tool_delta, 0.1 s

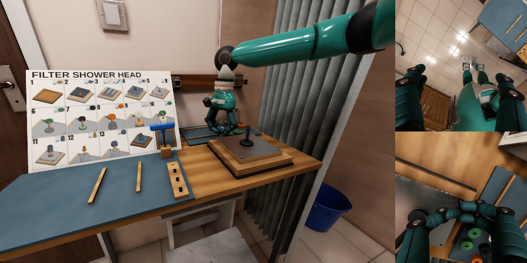R 78 193 463, -3 100 0, -69 -2 72, 0, tips 0 -9 129, 12 7 130, -12 4 129. L -298 -137 -91, 0 100 0, 62 0 78, 126, tips 0 75 145, 12 -74 147, -12 -74 147. Base. Head -52 22. Camera 252, 0 37 93, 100 0 0

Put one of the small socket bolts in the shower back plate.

R498499504497500500500t500502499i500498499m500500500 L500500500 B500500500
